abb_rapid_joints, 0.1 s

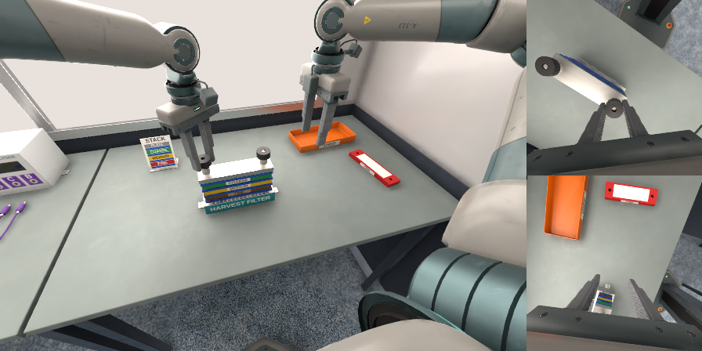R joints 139 59 -129 111 -67 87 137, 516 -385 209, 0 0 -100, -100 6 0, 66. L joints 120 2 -112 85 123 -74 102, 576 -83 175, -1 0 -100, -50 87 0, 38. Torso joints 589. Base. Head -26 43. Camera 130 -39 519, 65 -32 -69, -44 -90 0
T_ROB_R: MoveAbsJ [139.0,58.5,-128.6,111.0,-66.5,87.0,136.8], vmax, fine, tool0;
T_ROB_R: g_MoveTo 66.0;
T_ROB_L: MoveAbsJ [120.2,2.2,-112.4,85.3,123.3,-74.2,102.3], vmax, fine, tool0;
T_ROB_L: g_MoveTo 38.2;
Set_torso [588.9];
Set_base [0.0,0.0,0.0];
Set_head [-26.2,43.1];

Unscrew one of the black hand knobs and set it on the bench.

T_ROB_L: MoveAbsJ [124.8,0.2,-118.8,85.1,130.1,-69.6,137.3], vmax, fine, tool0;
T_ROB_L: g_MoveTo 29.1;
